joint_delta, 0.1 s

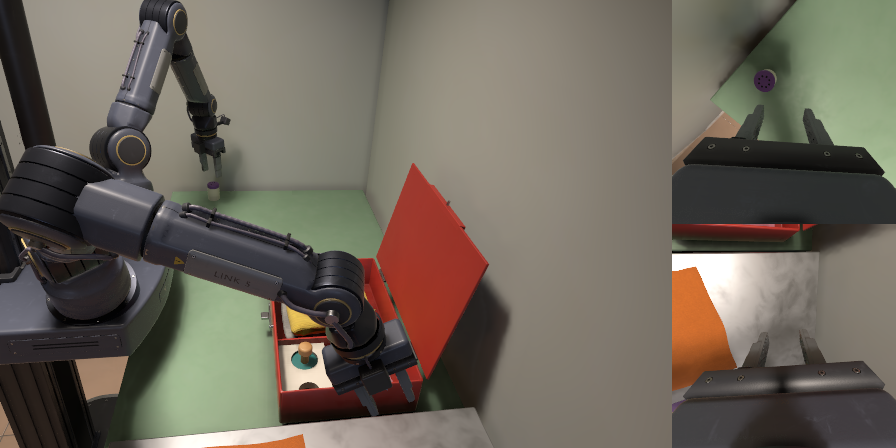R joints 58 34 42 77 -36 49 -105, 547 -504 264, 42 0 -91, 91 0 42, 44. L joints 36 22 -32 109 10 29 -29, 242 552 134, 6 6 -100, 68 -74 0, 57. Torso joints 578. Base. Camera 356 -936 815, 18 84 -51, 98 -17 7

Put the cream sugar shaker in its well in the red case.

L546526517470527502476500
